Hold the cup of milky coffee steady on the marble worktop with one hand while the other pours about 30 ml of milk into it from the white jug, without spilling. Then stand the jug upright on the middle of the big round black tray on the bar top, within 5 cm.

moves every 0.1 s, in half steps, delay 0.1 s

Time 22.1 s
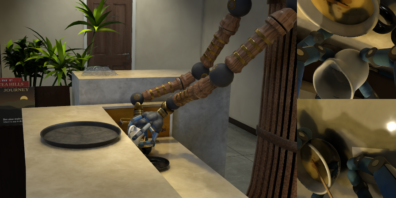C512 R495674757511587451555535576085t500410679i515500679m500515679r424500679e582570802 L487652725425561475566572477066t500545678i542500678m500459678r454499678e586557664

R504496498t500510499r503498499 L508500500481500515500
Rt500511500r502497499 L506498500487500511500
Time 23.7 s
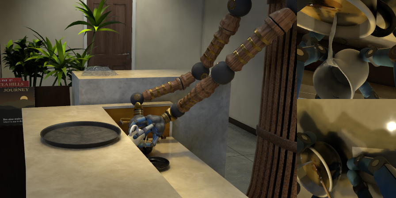C512 R495674757512587451555535576077t500418678i515500679m500515679r420503678e582570802 L487653725419549468558575468066t500545678i542500678m500459678r454499678e590556676

hold
hold
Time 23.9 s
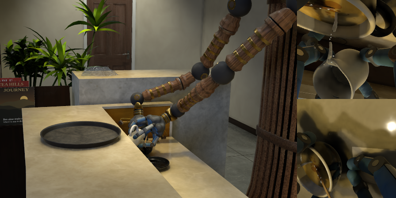C512 R495674757512587451555535576077t500418678i515500679m500515679r420503678e582570802 L487653725419549468558575468066t500545678i542500678m500459678r454499678e590556676

hold
hold
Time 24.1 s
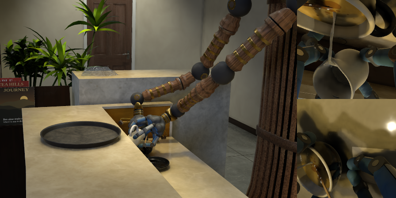C512 R495674757512587451555535576077t500418678i515500679m500515679r420503678e582570802 L487653725419549468558575468066t500545678i542500678m500459678r454499678e590556676

L502494498511498491500
L500490496523498481500
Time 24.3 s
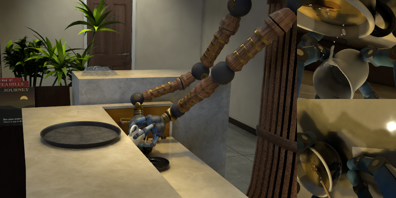C512 R495674757512587451555535576077t500418678i515500679m500515679r420503678e582570802 L488653726421552469560574470066t500545678i542500678m500459678r454499678e589556674

L496484492527500477500e472496422
L496482492527500477500e476496429
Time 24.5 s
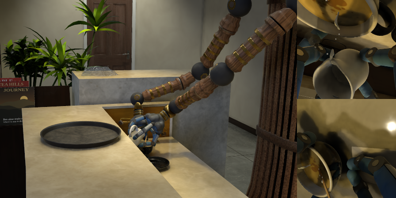C512 R495674757512587451555535576077t500418678i515500679m500515679r420503678e582570802 L487652725424560473565572476066t500545678i542500678m500459678r454499678e587557669

L496478494523500481500e485496443
L500480496519502485500e490500459
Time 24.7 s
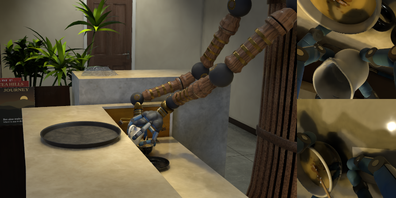C512 R495674757512587451555535576077t500418678i515500679m500515679r420503678e582570802 L487651725430568479571568483066t500545678i542500678m500459678r454499678e585556660

L500486498
hold
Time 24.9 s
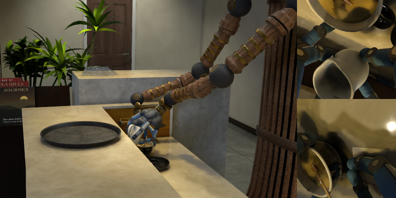C512 R495674757512587451555535576077t500418678i515500679m500515679r420503678e582570802 L486649725433573484574566487066t500545678i542500678m500459678r454499678e584557654

hold
hold
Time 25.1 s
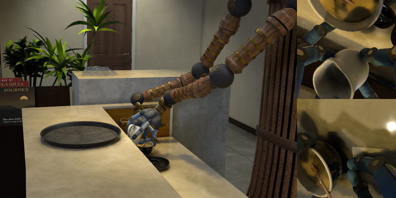C512 R495674757512587451555535576077t500418678i515500679m500515679r420503678e582570802 L486649725433573484574566487066t500545678i542500678m500459678r454499678e584557654

hold
Rt500493499r495500500 L504496496
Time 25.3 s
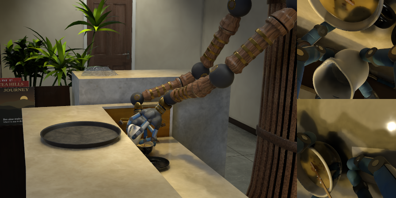C512 R495674757512587451555535576077t500418678i515500679m500515679r420503678e582570802 L486649725433572484574566487066t500545678i542500678m500459678r454499678e584557654

Rt500488499r491500499
Rt500483497r488500498
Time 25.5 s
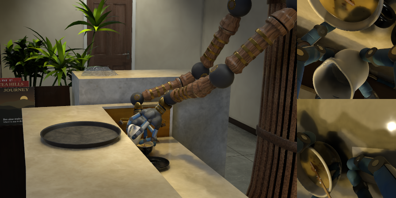C512 R495674757512587451555535576082t500413677i515500679m500515679r416503678e582570802 L487649725433572484574566487066t500545678i542500678m500459678r454499678e584557653

Rt500488498r488499498
Rt500496501r494499500
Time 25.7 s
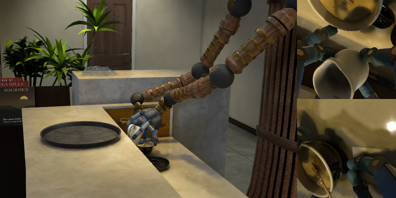C512 R495674757512587451555535576093t500403675i515500679m500515679r409503676e582570802 L487649725433572484574566487066t500545678i542500678m500459678r454499678e584557653

Rt500503503r500498502
Rt500504503r502498502
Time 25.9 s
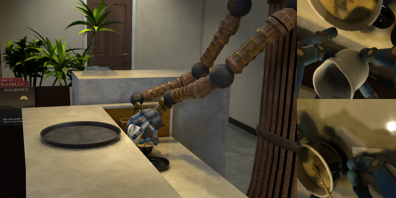C512 R495674757512587451555535576093t500403677i515500679m500515679r406502677e582570802 L487649725433572484574566487066t500545678i542500678m500459678r454499678e584557654

Rt500501502r501498502 Lt500481493i472493488m503527489r531501486
Rr499499501
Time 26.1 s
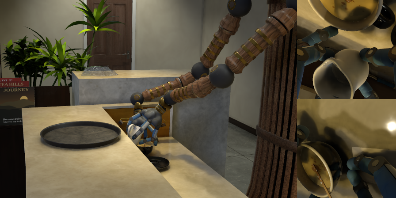C512 R495674757512587451555535576090t500405678i515500679m500515679r408501678e582570802 L487649725433572484574566487066t500545678i542500678m500459678r454499678e584557654

Rt500498501r498499501
Rt500497500r497500500
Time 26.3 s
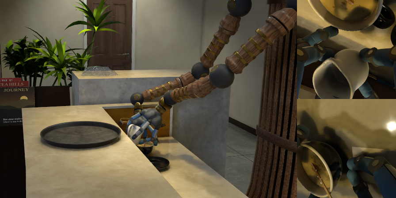C512 R495674757512587451555535576092t500403679i515500679m500515679r406500679e582570802 L487649725433572484574566487066t500544678i542499678m500459678r454499678e584557654

Rt500496500r496500500
Rt500496500r496500500
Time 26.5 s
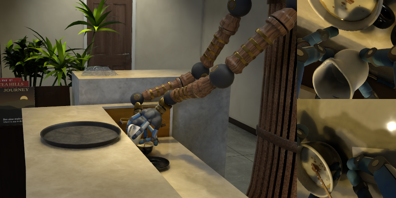C512 R495674757512587451555535576094t500401679i515500679m500515679r405500679e582570802 L487649725433572484574566487066t500544678i542499678m500459678r454499678e584557654

Rt500496500
Rt500496500r497500500
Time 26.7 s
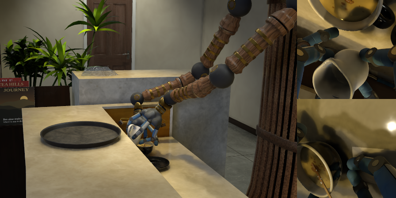C512 R495674757512587451555535576096t500399679i515500679m500515679r402500679e582570802 L487649725433572484574566487066t500544678i542499678m500459678r454499678e584557654

R502496500t500495500r497500500 L504494498
R502486506t500495499r497500500 L502486498506498496500
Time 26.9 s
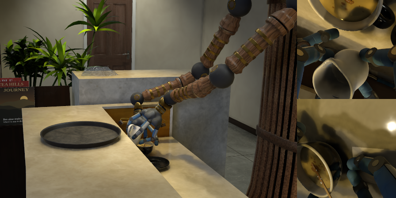C512 R495674757512587451555535576100t500396679i515500679m500515679r400500679e582570803 L487649725433572484574566487066t500544678i542499678m500459678r454499678e584557653

R499470514r497500500 L502476498513498491500
R499456522 L502466496519498485500
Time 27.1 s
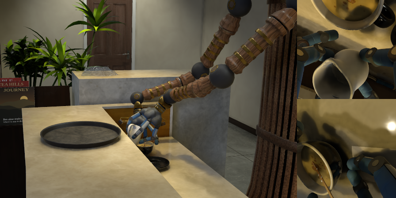C512 R495671758512587451555535576102t500393678i515500679m500515679r398500679e583570804 L486647725436575487577564491066t500544678i542499678m500459678r454499678e584557651

R496446528t500499500e498486528 L502460496523498481500
R496438530e498484532 L500452496525496479500
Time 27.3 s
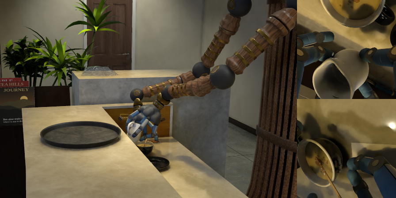C512 R494666761511587451555535576103t500392678i515500679m500515679r397500679e585569807 L487644725441581493581558497066t500544678i542499678m500459678r454499678e584557645

R496432530e498484530 L500446496527494479500
R497434526 L500436496527492479500
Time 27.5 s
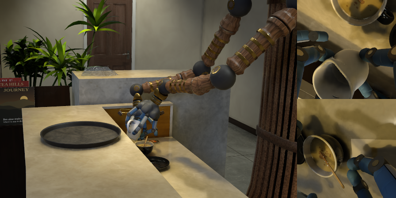C512 R493659765511587452555535576104t500392678i515500679m500515679r397500679e586568810 L487638725448586501585552504066t500544678i542499678m500459678r454499678e583556641

R497436524 L500424496527488481500e488484469
R499442520 L500414496527484483500e485482473
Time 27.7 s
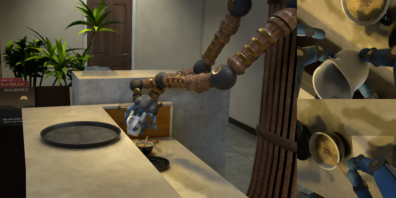C512 R493653767511587451555535576104t500392678i515500679m500515679r397500679e586567811 L487633725453588506588546510066t500544678i542499678m500459678r454498678e583556639

R499450516 L500406496525482483500e487484479
R499458514 L500404494525478485500e487486485
